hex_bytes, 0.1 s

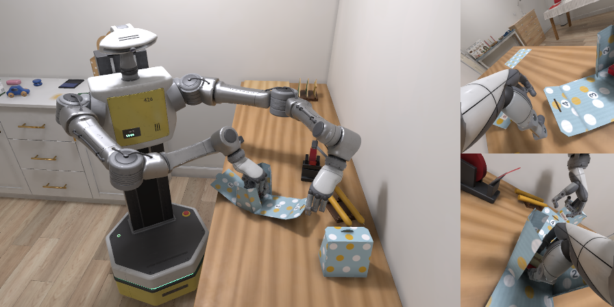R 83 797 945, 6 100 -4, 82 -7 -57, 22, tips 14 23 134, 16 74 135, 7 48 68, -11 46 61. L 253 742 801, -8 100 3, 53 2 84, 30, tips 14 -19 122, 17 -83 124, 7 -47 80, -11 -43 71. Base. Camera 1643, -1 55 83, 100 1 0

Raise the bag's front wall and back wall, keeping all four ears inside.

800800800800800800B127FF7E18008008388008007F38408007EB83B800800800800800800B56800800800800800800800800800800800800800800800
